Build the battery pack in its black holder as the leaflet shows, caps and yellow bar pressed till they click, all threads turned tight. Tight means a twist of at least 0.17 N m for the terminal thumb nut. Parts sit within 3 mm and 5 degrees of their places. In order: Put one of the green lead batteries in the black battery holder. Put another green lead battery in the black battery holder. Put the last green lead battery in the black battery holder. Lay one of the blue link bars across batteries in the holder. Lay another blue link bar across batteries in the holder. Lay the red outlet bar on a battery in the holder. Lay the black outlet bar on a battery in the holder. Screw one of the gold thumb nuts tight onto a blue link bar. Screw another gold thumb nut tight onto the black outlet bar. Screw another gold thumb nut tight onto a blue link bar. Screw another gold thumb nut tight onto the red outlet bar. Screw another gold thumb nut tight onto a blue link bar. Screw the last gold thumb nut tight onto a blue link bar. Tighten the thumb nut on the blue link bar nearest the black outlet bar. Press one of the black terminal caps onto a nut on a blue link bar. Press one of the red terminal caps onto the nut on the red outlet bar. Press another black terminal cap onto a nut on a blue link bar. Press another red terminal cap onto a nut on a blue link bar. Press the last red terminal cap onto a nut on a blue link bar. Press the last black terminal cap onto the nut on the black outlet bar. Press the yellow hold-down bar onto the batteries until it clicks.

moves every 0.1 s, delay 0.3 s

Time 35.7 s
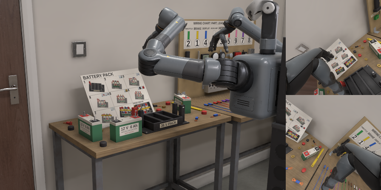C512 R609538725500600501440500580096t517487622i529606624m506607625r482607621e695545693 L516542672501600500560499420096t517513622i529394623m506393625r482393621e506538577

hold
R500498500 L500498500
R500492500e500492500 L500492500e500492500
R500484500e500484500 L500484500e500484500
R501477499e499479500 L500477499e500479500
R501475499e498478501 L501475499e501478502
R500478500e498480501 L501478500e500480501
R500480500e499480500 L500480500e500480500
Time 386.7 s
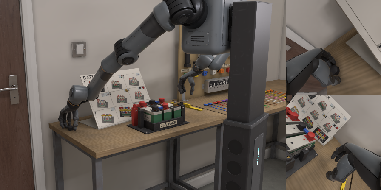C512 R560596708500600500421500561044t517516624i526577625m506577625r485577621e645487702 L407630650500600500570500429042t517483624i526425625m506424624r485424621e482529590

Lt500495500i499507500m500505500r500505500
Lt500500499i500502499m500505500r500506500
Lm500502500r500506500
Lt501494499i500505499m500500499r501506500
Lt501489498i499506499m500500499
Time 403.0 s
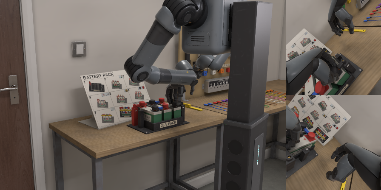C512 R560596708500600500421500561044t517516624i526577625m506577625r485577621e645487702 L543604670501600500538500408022t517474623i525437625m506433624r486441621e494545579

hold
R502503511500507500500t500505500i500495500m500495500r500495500 L500501499t501488497i499507498m500503499
R503507523500515500500 L500500499t500499500i500500501m500501500
R504509530500522500500t500501500i500500501m500499500 Lt500501500i500499500m500499500r500499500
R505509534501528500500t500507499i500497499m500498499 L500500500t500502500i500499500m500499500r500498500
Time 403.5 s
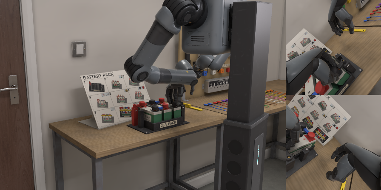C512 R561596708500600500421500561044t517516624i526577625m506577625r485577621e645487702 L543604670500600500538500408022t517474623i525438625m506433624r486441621e494545579

R505509534501531500500t500501500i500498500m500499500 Lt500502500i500499499m500498500r500497500
R506509532501531500500t500505499i500495499m500498499 L500497500t500502500i500498500m500497500r500496500
R505508530501531500500t501512498i499492499m500496499 L499487499t500507500i501488499m500491500r499488500
R505508529501531500500t500499500i500501500m500500501e489522503 L494478498i501486499m500491500r499488500
R505508528501531500500m500501501e486522504 L478480492i501491500m500495501r499489500
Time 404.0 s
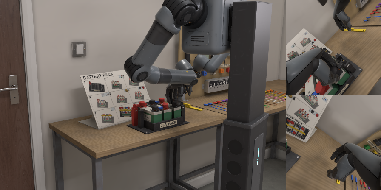C512 R563601724500600500455500589033t517523623i526572624m506572624r485573621e643494703 L543604670500600500538499408027t517477624i525435625m506431624r486439621e494545579

R504508528501531500500 L460487486i500497500m500499500r499493500
R503508528500531499500 L448492482e468482468
R504508529500531499500 L444496480e469477465
R505509530501531500500 L443498480e474477463
R506510532501531500500 L444500481e478476464
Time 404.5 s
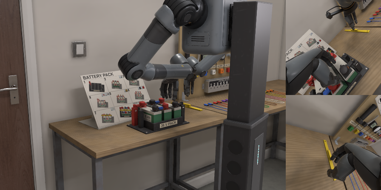C512 R566606740499600500512500599032t517523623i526571624m506572625r485573621e638506704 L534595667500600500538500408045t516484624i526422625m506422625r485424621e486542573

R506512533501529500500 L446500482e481476467
R505514531501526499500 L448499483500501501500e485476470
R503516521500518499500 L454501484e489479475
R502515511500509500500 L461502486e493483480
R502510504501503500500 L470504489e496488486
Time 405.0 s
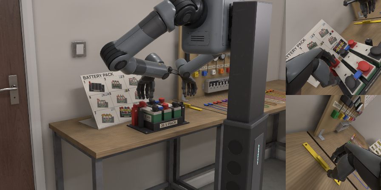C512 R568611758499600500565500576033t517522623i526572624m506572625r485573621e625519705 L503594656501600500538500408045t516484624i526423625m506423624r485423621e472529554

L479506492e498493491
L489504496e499497496
hold
hold
hold
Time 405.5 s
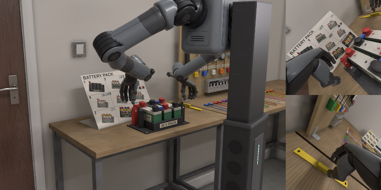C512 R569617764500600500577500563033t517522623i526572624m506572625r485573621e617525705 L483596649500600500537500407045t516484624i526423625m506423624r485423621e469520544

R500500500
R500501500t500502500i500498500m500497500r500498500
R498507500t500504500i500496500m500495500r500496500
R496513501r500496500
R497517501500501500500t500501500i500499500m500499500r500497500
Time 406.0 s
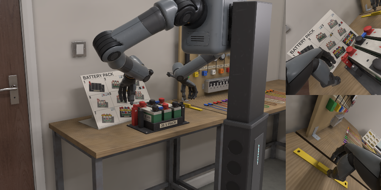C512 R569617764500600500577500564033t517522623i526572624m506572625r485572621e617525705 L483596649500600500538500407045t516484624i526423625m506423624r485423621e469520544

R499518500t501508498i500496499m500498499
R500515499t500499500i500500501m500499500
R500511500t500507498i500496499m500497499
Rt499498501i500500501m500501500
R500501500t500504500i500497499m500499500
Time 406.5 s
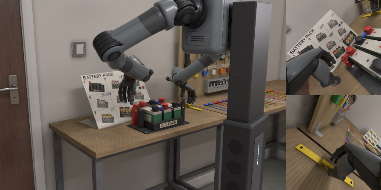C512 R568625764500600500578500563022t517529622i525567624m506567624r486568621e612530703 L483596649500600500538500407045t516484624i526423625m506423624r485423621e469520544

Rt500496502i500501501m500501501
Ri500501500
Rm500501500
Rt500499500
Rt500506500i500495500m500495500r500496500
Ri500496500m500495500
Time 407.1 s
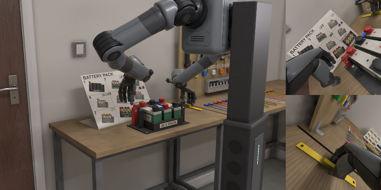C512 R568627764500600500578500563022t517528624i525566625m506566625r486568621e611531702 L483596649500600500538500407045t516484624i526423625m506423624r485423621e469520544

Rt500506500i500495500m500495500r500496500
Rt500505500i500495500m500495500r500496500
Rt500505500i500495500m500495500r500496500
Rt500501500i500499500m500499500r500495500
Rt501513496i500494498m500497498r501494500
